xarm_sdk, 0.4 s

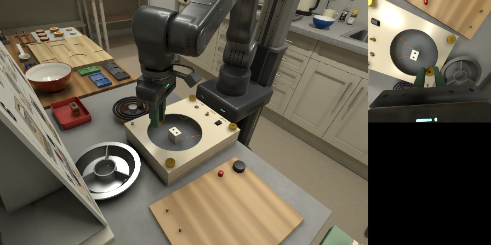R 594 155 986, 0 1 -100, 89 46 0, 22. Base. Camera 841 507 1345, -53 -55 -65, -76 65 8
arm.set_servo_cartesian([594.1, 154.5, 985.5, 180.0, -0.5, 117.1])
arm.set_gripper_position(171)
base.move(0.0, 0.0, 0.0)

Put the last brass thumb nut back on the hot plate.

arm.set_servo_cartesian([615.9, 82.4, 981.3, 179.9, -0.3, 167.8])
arm.set_gripper_position(0)
